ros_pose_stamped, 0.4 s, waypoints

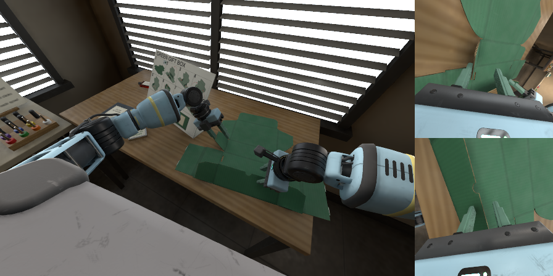R 483 -56 54, 26 26 -93, 96 0 27, 40. L 595 135 68, 2 -61 -79, 2 -79 61, 49. Base. Head 22 48. Camera 174 30 536, 62 25 -74, 37 -93 0
right_pose: {position: {x: 0.4832, y: -0.0559, z: 0.0543}, orientation: {x: 0.680, y: 0.709, z: 0.187, w: 0.002}}
right_gripper: {position: 0.0398}
left_pose: {position: {x: 0.5949, y: 0.1355, z: 0.0675}, orientation: {x: 0.946, y: 0.013, z: 0.007, w: 0.324}}
left_gripper: {position: 0.0486}
base: {forward: 0.0000, left: 0.0000, turn_left: 0.000}
head: {pan: 0.383, tilt: 0.839}

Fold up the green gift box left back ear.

right_pose: {position: {x: 0.4841, y: -0.0560, z: 0.0504}, orientation: {x: 0.681, y: 0.708, z: 0.188, w: 0.001}}
left_pose: {position: {x: 0.5971, y: 0.0861, z: 0.0747}, orientation: {x: 0.966, y: 0.014, z: 0.002, w: 0.259}}
left_gripper: {position: 0.0396}
base: {forward: 0.0001, left: 0.0001, turn_left: 0.000}
